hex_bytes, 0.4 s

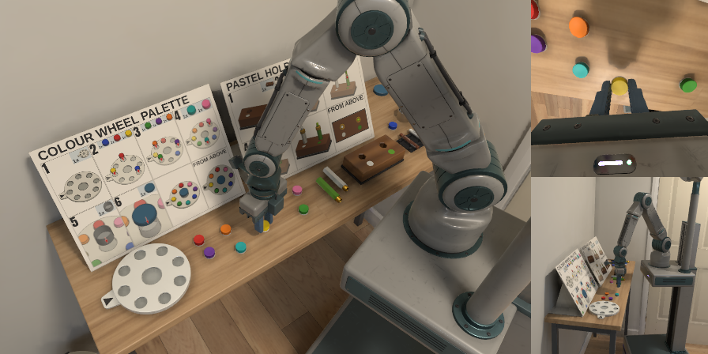R -4 837 615, 0 100 0, 64 0 77, 24. Base. Camera 893, 0 74 67, 100 0 0

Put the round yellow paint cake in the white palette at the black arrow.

80480A77E800800800FFF800800800
